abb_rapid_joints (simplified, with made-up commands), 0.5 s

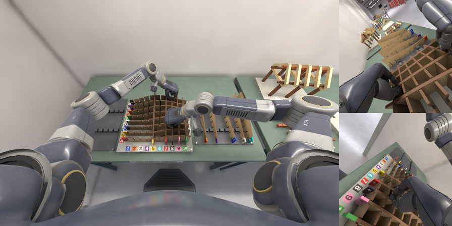R joints 41 77 -107 110 79 -41 -25, 376 -15 118, 14 1 -99, -1 100 1, 0, tips 14 44 123, 23 49 125, 6 52 124, -10 40 62, -21 39 56. L joints 13 68 -75 50 99 -68 -62, 560 -15 112, -4 -3 -100, -1 100 -3, 0, tips 15 -38 124, 17 -53 125, 6 -45 63, -10 -43 56, -22 -41 51. Torso joints 673. Base. Head 0 57. Camera 101 1 665, 54 0 -84, 0 -100 0
T_ROB_R: MoveAbsJ [41.4,76.5,-106.7,109.5,78.9,-41.4,-25.1], v10, fine, tool0;
T_ROB_R: g_MoveTo 0.0;
T_ROB_R: Set_thumb [14.1,44.2,122.6];
T_ROB_R: Set_index [23.4,49.1,124.6];
T_ROB_R: Set_middle [6.0,52.3,124.1];
T_ROB_R: Set_ring [-9.9,39.9,62.4];
T_ROB_R: Set_little [-20.7,39.3,55.7];
T_ROB_L: MoveAbsJ [13.0,68.4,-75.2,50.3,98.6,-67.8,-61.7], v10, fine, tool0;
T_ROB_L: g_MoveTo 0.0;
T_ROB_L: Set_thumb [15.3,-38.2,124.0];
T_ROB_L: Set_index [16.5,-53.3,125.5];
T_ROB_L: Set_middle [6.4,-45.3,62.8];
T_ROB_L: Set_ring [-9.8,-42.7,55.9];
T_ROB_L: Set_little [-21.6,-41.4,51.1];
Set_torso [673.4];
Set_base [0.0,0.0,0.0];
Set_head [0.1,57.3];

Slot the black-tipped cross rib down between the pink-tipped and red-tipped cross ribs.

T_ROB_R: MoveAbsJ [41.4,78.1,-104.8,110.6,80.4,-43.3,-24.5], v30, fine, tool0;
T_ROB_R: g_MoveTo 5.7;
T_ROB_R: Set_thumb [15.4,32.2,124.1];
T_ROB_R: Set_index [24.9,60.9,125.9];
T_ROB_R: Set_middle [6.0,62.0,125.6];
T_ROB_R: Set_ring [-9.8,39.9,62.8];
T_ROB_R: Set_little [-20.7,38.8,57.3];
T_ROB_L: MoveAbsJ [13.3,68.5,-75.2,51.0,98.4,-68.1,-61.1], v10, fine, tool0;
T_ROB_L: g_MoveTo 3.7;
T_ROB_L: Set_thumb [15.4,-32.5,124.1];
T_ROB_L: Set_index [15.5,-59.5,125.8];
T_ROB_L: Set_middle [6.4,-45.4,62.8];
T_ROB_L: Set_ring [-9.9,-43.0,55.8];
T_ROB_L: Set_little [-21.2,-41.4,51.1];
Set_base [0.2,-0.2,0.0];
